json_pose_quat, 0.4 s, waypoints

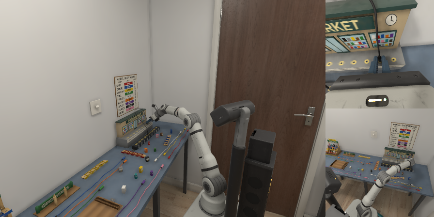R 781 -205 94, 75 21 -63, 27 -96 -1, 11. Base. Camera -205 836 622, 59 -76 -27, -79 -61 -1
{"arm": {"position": [0.781, -0.205, 0.094], "rotation": [0.063, -0.895, -0.119, -0.426], "gripper": 0.011}, "base": [0.000, 0.000, 0.000]}

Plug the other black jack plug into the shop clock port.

{"arm": {"position": [0.781, -0.206, 0.095], "rotation": [0.061, -0.895, -0.119, -0.426], "gripper": 0.022}, "base": [0.001, 0.000, 0.000]}
